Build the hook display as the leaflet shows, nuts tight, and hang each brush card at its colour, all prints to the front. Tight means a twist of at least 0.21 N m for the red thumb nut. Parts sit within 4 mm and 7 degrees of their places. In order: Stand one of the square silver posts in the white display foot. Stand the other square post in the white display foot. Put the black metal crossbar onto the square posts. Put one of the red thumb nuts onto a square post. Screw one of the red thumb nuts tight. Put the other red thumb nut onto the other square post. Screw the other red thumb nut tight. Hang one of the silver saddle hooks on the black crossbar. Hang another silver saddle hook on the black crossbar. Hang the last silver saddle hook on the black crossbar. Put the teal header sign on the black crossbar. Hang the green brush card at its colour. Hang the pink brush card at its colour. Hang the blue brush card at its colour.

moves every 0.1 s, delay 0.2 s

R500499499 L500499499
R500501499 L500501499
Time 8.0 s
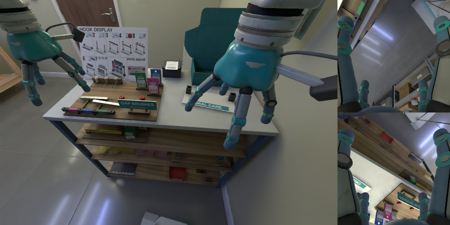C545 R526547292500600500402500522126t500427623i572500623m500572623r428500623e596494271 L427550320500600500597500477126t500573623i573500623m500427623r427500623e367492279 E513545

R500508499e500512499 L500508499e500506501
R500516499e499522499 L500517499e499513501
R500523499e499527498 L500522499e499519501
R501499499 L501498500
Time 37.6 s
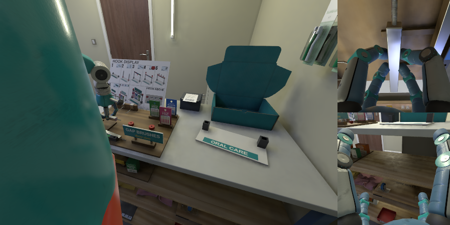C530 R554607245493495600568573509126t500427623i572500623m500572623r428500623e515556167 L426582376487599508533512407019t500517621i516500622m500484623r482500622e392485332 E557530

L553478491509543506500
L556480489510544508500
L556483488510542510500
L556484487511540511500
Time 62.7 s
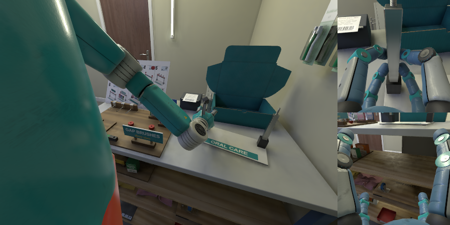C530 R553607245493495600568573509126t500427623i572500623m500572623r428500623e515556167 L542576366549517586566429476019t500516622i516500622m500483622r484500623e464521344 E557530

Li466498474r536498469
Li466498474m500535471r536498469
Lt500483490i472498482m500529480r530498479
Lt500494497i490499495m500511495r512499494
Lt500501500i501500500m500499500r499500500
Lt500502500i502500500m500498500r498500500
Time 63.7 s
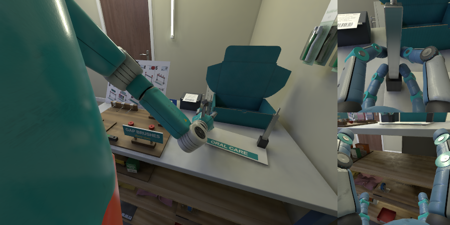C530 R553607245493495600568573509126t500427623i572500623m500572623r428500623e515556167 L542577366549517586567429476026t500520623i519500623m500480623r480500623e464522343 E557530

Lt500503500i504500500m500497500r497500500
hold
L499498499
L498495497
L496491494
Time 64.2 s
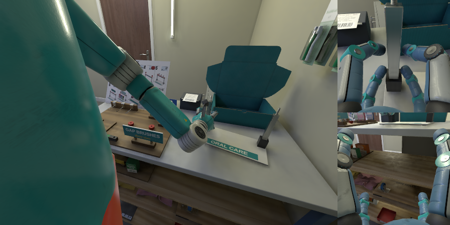C530 R553607245493495600568573509126t500427623i572500623m500572623r428500623e515556167 L542577366549517586567429476036t500525623i525500623m500475623r475500623e464522343 E557530

L493484489
L492478485
L493479487
L495483491
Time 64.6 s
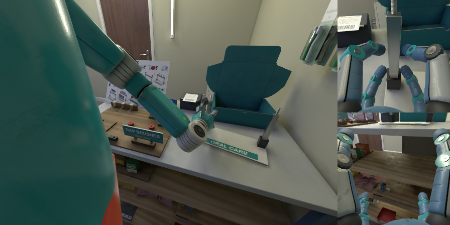C530 R553607245493495600568573509126t500427623i572500623m500572623r428500623e515556167 L540574363549517586567429476036t500525623i525500623m500475623r475500623e462521344 E557530

L497490495
hold
L500499499500500500500
hold
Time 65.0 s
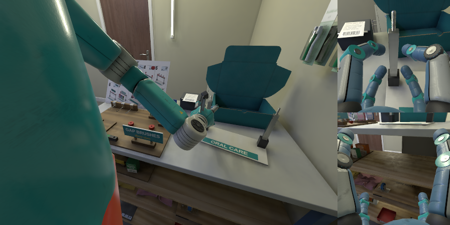C530 R553607245493495600568573509126t500427623i572500623m500572623r428500623e515556167 L538567359549517586567429476036t500525623i525500623m500475623r475500623e460518346 E557530

L500499500
hold
L497498500498499500500
L493496500495499500500
L486495501489497501500
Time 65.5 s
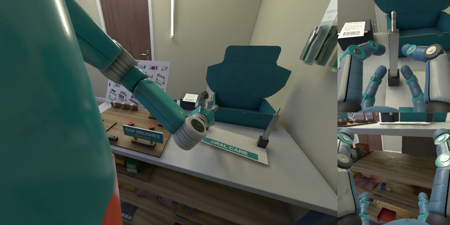C530 R553607245493495600568573509126t500427623i572500623m500572623r428500623e515556167 L537567359548518586567429477036t500525623i525500623m500475623r475500623e460518346 E557530

L478493503483495501500
L471492503479493501500e475477513
L466492503477491500500e472472513
L462492503476489500500
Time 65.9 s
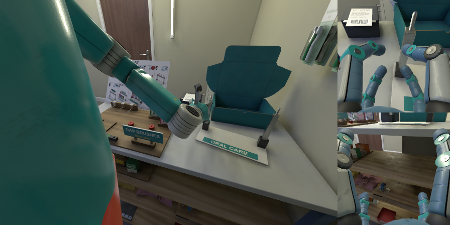C530 R553607245493495600568573509126t500427623i572500623m500572623r428500623e515556167 L530565360543535583568427495036t500525623i525500623m500475623r475500623e454514349 E557530

L458493504476488500500
L454495504477486499500
L450497504477483499500
L448498504477482499500
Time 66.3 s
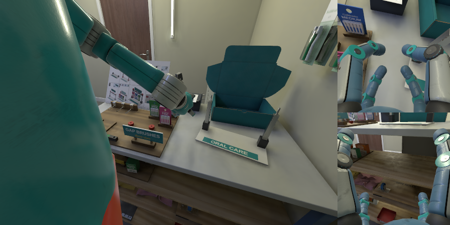C530 R553606245493495600568573509126t500427623i572500623m500572623r428500623e515556167 L513563361530563572566432532036t500525623i525500623m500475623r475500623e441501354 E557530

L445499504478481498500
L442502502479479498500
L442504501480478499500
L441505501482478499500
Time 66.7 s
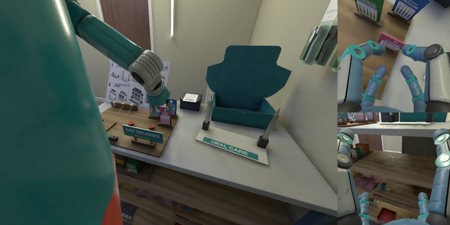C530 R553606245493495600568573509126t500427623i572500623m500572623r428500623e515556167 L489564362514584553551448569036t500525623i525500623m500475623r475500623e424483353 E557530

L442507500484478498500
L441510498485477498500
L441512496485476498500
L442514494486476498500
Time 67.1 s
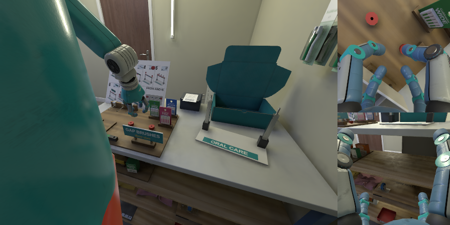C530 R553606245493495600568573509126t500427623i572500623m500572623r428500623e515556167 L463568362502595531522469593036t500525623i525500623m500475623r475500623e414465347 E557530

L445516491488476497500
L448518488489475497500
L451519485490475497500
L461518484492479497500
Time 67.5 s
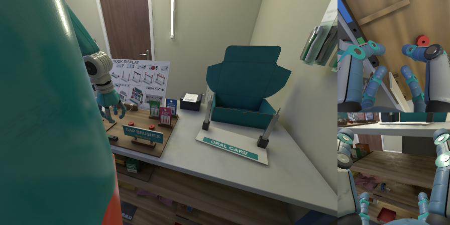C530 R553606245493495600568573509126t500427623i572500623m500572623r428500623e515556167 L438575358497599511485489598036t500525623i525500623m500475623r475500623e411456343 E557530

L474514487495486497500
L485508492497492498500
hold
L499499499
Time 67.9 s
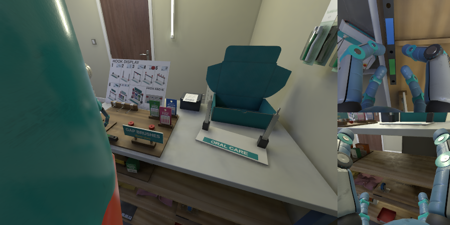C530 R554606245493495600568573509126t500427623i572500623m500572623r428500623e515556167 L423582351501600500457501590036t500525623i525500623m500475623r475500623e409458343 E557530

hold
hold
L501504500500499500500
L501509499
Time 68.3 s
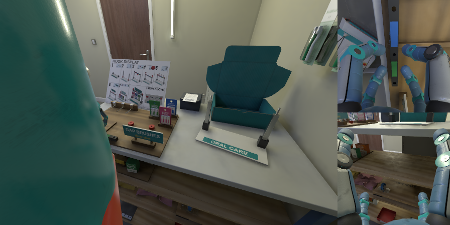C530 R553606245493495600568573509126t500427623i572500623m500572623r428500623e515556167 L423582351500600499457501590036t500525623i525500623m500475623r475500623e409458343 E557530

L501514499
L501516500
L500513500
L500507500
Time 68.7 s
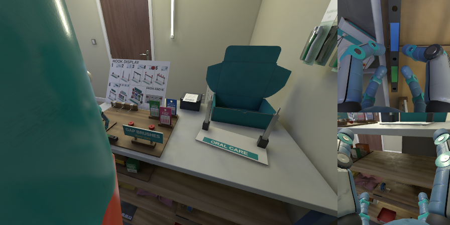C530 R554606245493495600568573509126t500427623i572500623m500572623r428500623e515556167 L423588351500600499456501590036t500525623i525500623m500475623r475500623e409464344 E557530

L500502500
hold
hold
L500499500499500500500t500497500i497500500m500503500r504500500
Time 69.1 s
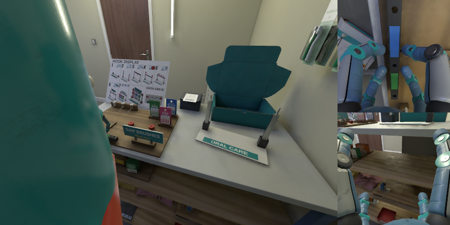C530 R554606245493495600568573509126t500427623i572500623m500572623r428500623e515556167 L423590351500600499456501590036t500525623i525500623m500475623r475500623e408466344 E557530

Lt500490500i490500500m500510500r510500500
Lt500494498i491500497m500510497r510500496
Lt500499500i499500500m500502500r502500500
Li499500501r499500501
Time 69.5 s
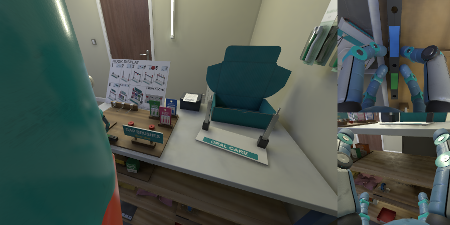C530 R554606245493495600568573509126t500427623i572500623m500572623r428500623e515556167 L423590351500600498456502590026t500519623i520500623m500480623r480500623e409466344 E557530

Lt500490496i486500494m500514494r514500494
Lt500479489i472500483m500529483r529500482
Lt500474484i466500473m500535473r536500472
Lm500533474r534500473
L500494500t500478485
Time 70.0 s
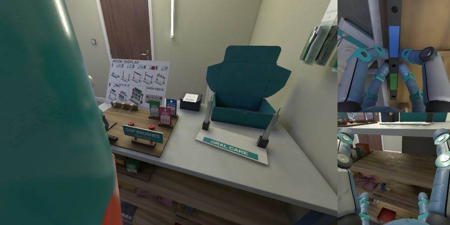C530 R554606245493495600568573509126t500427623i572500623m500572623r428500623e515556167 L423590351500600498456502590017t500515621i515500621m500484621r485500622e409466344 E557530

L500488499
L505479497500502501500
L511471495499504501500
L524466491498508501500
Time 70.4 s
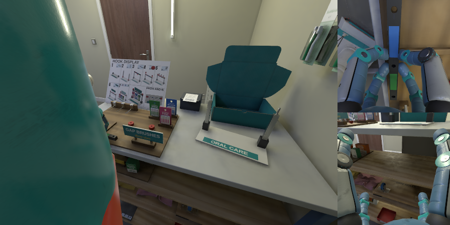C530 R554606245493495600568573509126t500427623i572500623m500572623r428500623e515556167 L424588351501600498456502590017t500515621i515500621m500484621r485500622e409464344 E557530

L537466488498510501500
L547468488498510502500
L553471489497510501500
L556474491497508501500
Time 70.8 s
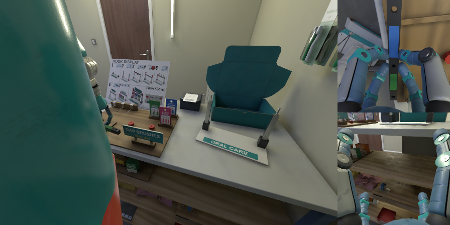C530 R554606245493495600568573509126t500427623i572500623m500572623r428500623e515556167 L433575347499600496466503594017t500515621i515500621m500484621r485500622e410453342 E557530

L559477492498507501500
L559479494499505500500
L560481495499504500500
L561482496499504500500e524535520
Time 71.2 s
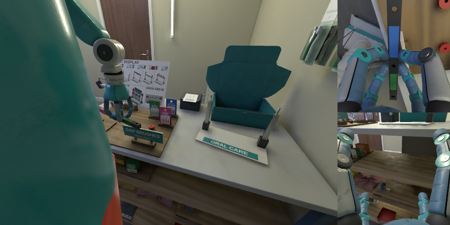C530 R554606245493495600568573509126t500427623i572500623m500572623r428500623e515556167 L461563343496600494479505598017t500515621i515500621m500484621r485500622e413458345 E557530

L561484497499503500500e531536520
L561485498499502500500
L560486498499502500500
L560486499
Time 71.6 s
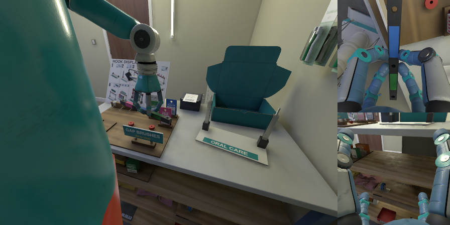C530 R554607245493495600568573509126t500427623i572500623m500572623r428500623e515556167 L484556342496600493484506599017t500515621i515500621m500484621r485500622e422470352 E557530

L561488500
L561489500501500499500
L561490500
L561491501501499499500
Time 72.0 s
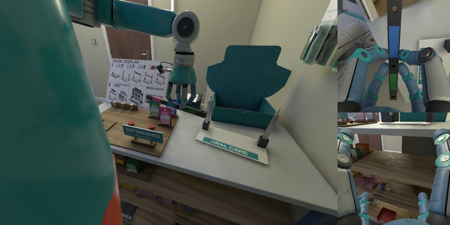C530 R553606245493495600568573509126t500427623i572500623m500572623r428500623e515556167 L514551342495600492486507599017t500515621i515500621m500484621r485500622e449486358 E557530

L560492501501498499500
L561493502502497499500i468499475m500533473r534499473
L560495503503496498500
L559497503503495498500
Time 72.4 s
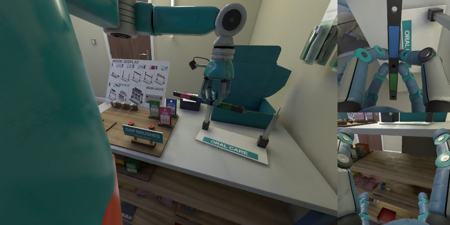C530 R553606245493495600568573509126t500427623i572500623m500572623r428500623e515556167 L538548343496600493485506599017t500515621i515500621m500484621r485500622e468490355 E557530

L553498503503494498500i468499475r534499473
L541499503503494498500i468499475r534499473
L526500503502496498500i468499475r534499473
L511499502501498499500i468499475r534499473
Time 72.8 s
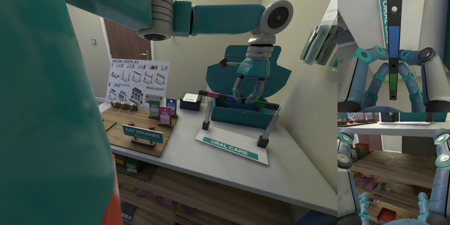C530 R553606245493495600568573509126t500427623i572500623m500572623r428500623e515556167 L566547344499600497477502597017t500515621i515500621m500484621r485500622e495491344 E557530

Li468499475r534499473
Li468498475r534499473
Li468498475r534498473
L500499500i468498475r534498473
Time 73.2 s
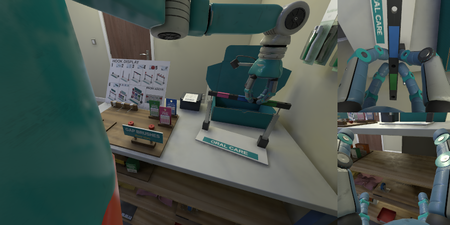C530 R553606245493495600568573509126t500427623i572500623m500572623r428500623e515556167 L571547345500600498474502597017t500515621i515500621m500484621r485500622e499490342 E557530

L502499504i468498475r534498473
L504500508500500501500i468498475r534498473
L504500511i468498475r534498473
L504501511500499501500i468498475r534498473
L502500507i468498475r534498473
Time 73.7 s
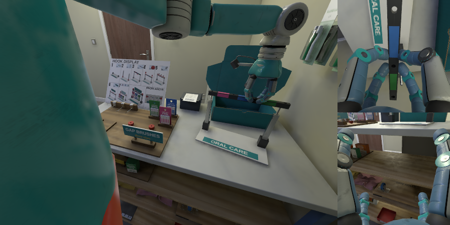C530 R553606245493495600568573509126t500427623i572500623m500572623r428500623e515556167 L572548347499600498474501597017t500515621i515500621m500484621r485500622e500490341 E557530

Li468498475r534498473
L499498500500500500500i468498475r534498473
L499499500i468498475r534498473
L500502500i468498475r534498473
